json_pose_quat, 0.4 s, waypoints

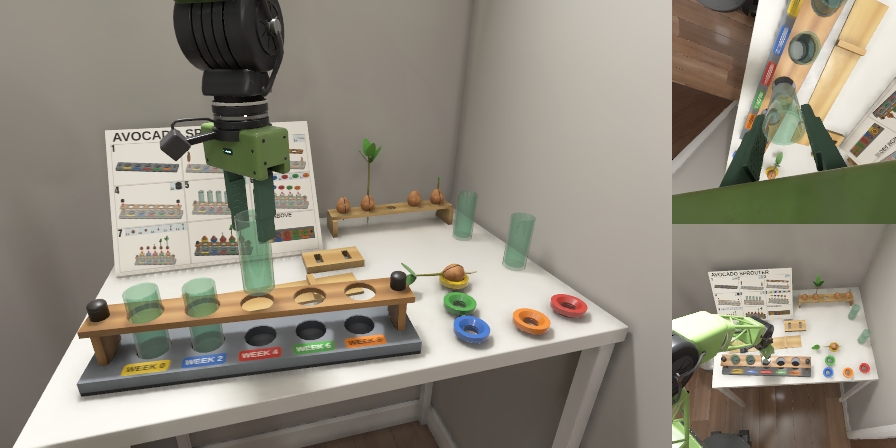R 653 116 188, 0 0 -100, 18 98 0, 43. Base. Camera 310 -217 402, 79 47 -40, 51 -86 -1
{"arm": {"position": [0.653, 0.116, 0.188], "rotation": [0.001, 0.090, 0.996, -0.001], "gripper": 0.043}, "base": [0.000, 0.000, 0.000]}

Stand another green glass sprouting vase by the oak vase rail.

{"arm": {"position": [0.649, 0.118, 0.178], "rotation": [-0.002, 0.090, 0.996, -0.001], "gripper": 0.031}}
